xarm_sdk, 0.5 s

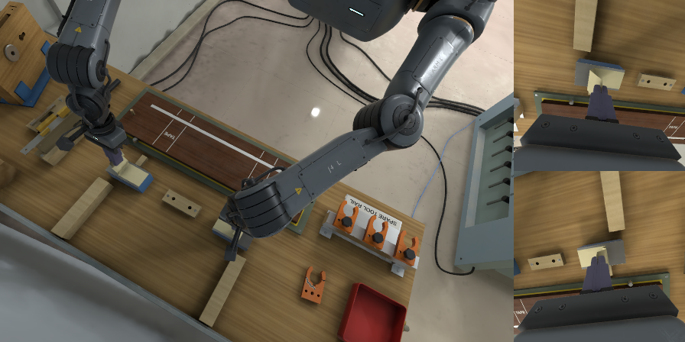R 646 -309 123, 20 8 -98, 7 -100 -6, 0. L 615 80 122, 0 -7 -100, 8 -99 7, 0. Base. Camera 760 137 812, -41 -13 -90, -52 85 11
right.set_servo_cartesian([645.9, -308.6, 123.0, -176.3, -12.0, 3.3])
right.set_gripper_position(0)
left.set_servo_cartesian([615.2, 79.6, 122.5, 176.0, 0.4, 4.4])
left.set_gripper_position(0)
base.move(0.0, 0.0, 0.0)

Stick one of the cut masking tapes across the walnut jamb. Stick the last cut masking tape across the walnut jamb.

right.set_servo_cartesian([645.3, -297.3, 145.8, -177.1, -12.1, 3.5])
left.set_servo_cartesian([616.9, 67.1, 145.8, 176.7, 0.3, 4.5])
base.move(0.0, 0.2, 0.0)
